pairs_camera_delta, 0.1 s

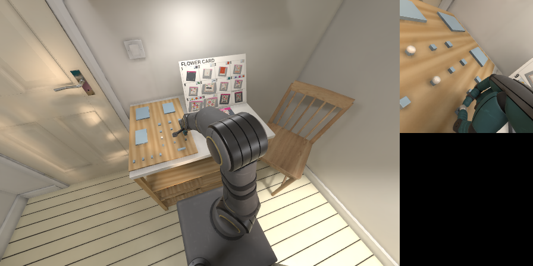R -88 -6 738, -1 61 79, -39 -73 56, 2, tips 14 27 90, 16 46 91, 5 37 54. Base. Head -18 50. Camera 579, 0 -64 -77

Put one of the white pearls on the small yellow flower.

position x=+1 y=-7 z=-9 grip=-2 thumb thumb_x=+1 thumb_y=+4 thumb_z=-2 index index_x=+0 index_y=-3 index_z=-2 middle middle_x=+0 middle_y=+0 middle_z=+0 | base forward=+0 left=+0 turn_left=+0.0 | head pan=+0.1 tilt=+0.0
